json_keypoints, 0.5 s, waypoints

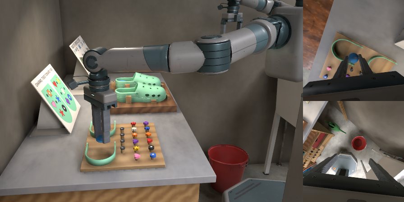R 507 -124 249, 0 0 -100, 0 -100 0, 128. L 209 884 61, 0 0 -100, 100 6 0, 40. Base. Camera -581 1276 501, 75 -57 -34, -60 -80 0
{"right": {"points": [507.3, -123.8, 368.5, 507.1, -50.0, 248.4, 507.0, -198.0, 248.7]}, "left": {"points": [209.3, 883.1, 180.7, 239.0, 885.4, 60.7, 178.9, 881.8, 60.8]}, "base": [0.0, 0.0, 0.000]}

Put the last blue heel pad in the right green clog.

{"right": {"points": [507.3, -124.1, 368.2, 507.0, -50.2, 248.2, 507.0, -198.2, 248.3]}, "left": {"points": [349.0, 753.2, 232.0, 371.3, 765.6, 112.1, 327.3, 741.3, 112.0]}}
